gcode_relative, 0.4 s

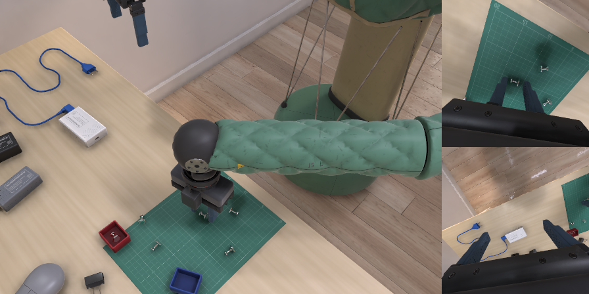R 836 6 257, 0 0 -100, 0 100 0, 110. L 879 343 26, 0 0 -100, -38 93 0, 33. Camera 1084 702 744, -35 -52 -78, -82 57 0

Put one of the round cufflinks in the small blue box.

T1 G91 G1 X0.0 Y0.2 Z0.0
T2 G91 G1 X0.1 Y0.4 Z-10.2 A-0.1 B0.1 C0.3 S33.1
